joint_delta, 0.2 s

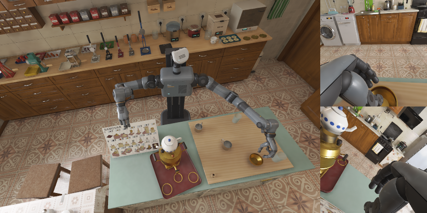R joints 5 81 30 125 83 -80 23, 504 -372 345, 18 3 -98, 97 17 18, 28, tips 17 25 123, 26 69 125, 6 69 124, -13 40 66. L joints 28 61 1 66 68 -60 28, 663 584 135, 29 -45 -85, -84 -54 0, 25, tips 17 -26 124, 25 -67 125, 6 -67 124, -13 -40 66. Torso joints 537. Base. Camera 1034 -65 1238, -60 -7 -80, -1 100 -8

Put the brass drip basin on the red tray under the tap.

R499499499500499501500499t500500500i500499500m500500500r500500499 L507484488485491516495515t500510500i501490500m500490500r500500500 B500500500
